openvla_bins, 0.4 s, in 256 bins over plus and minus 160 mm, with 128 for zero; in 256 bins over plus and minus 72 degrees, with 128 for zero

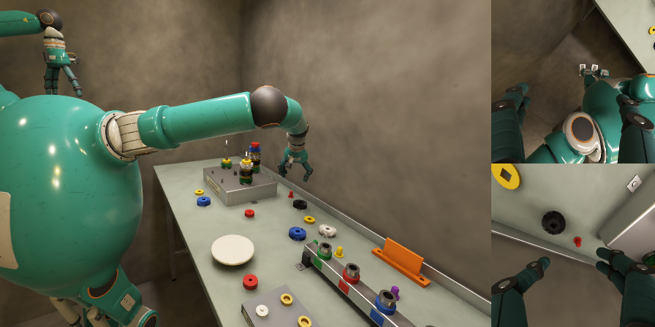R 200 49 969, 10 73 67, -89 -24 39, 69, tips 0 -44 145, 12 42 147, -12 43 146. L -675 -267 888, -3 94 33, 94 14 -32, 126, tips 0 75 145, 12 -74 147, -12 -74 147. Base. Camera 489, 3 -94 -33

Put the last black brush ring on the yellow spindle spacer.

148 182 131 127 141 132 142 128 128 128 128 128 128 128 128 128 128 128 128 128 128 128 255 128 128 128 128 128 128 128 128 128 128 128 128
